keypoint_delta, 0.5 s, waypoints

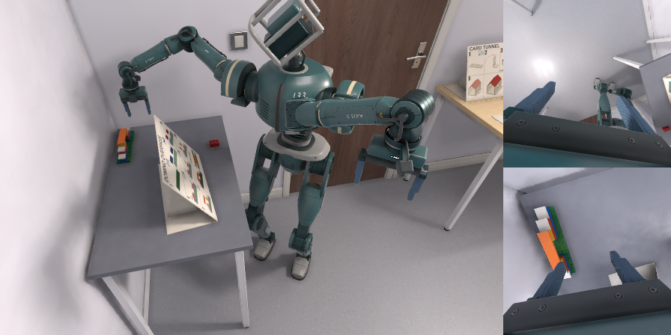R -548 765 1246, 0 100 0, 98 0 20, 80. L 298 528 510, 0 100 0, -89 0 46, 110. Base. Camera 947, -2 67 74, 100 3 0

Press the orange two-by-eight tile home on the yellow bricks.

done
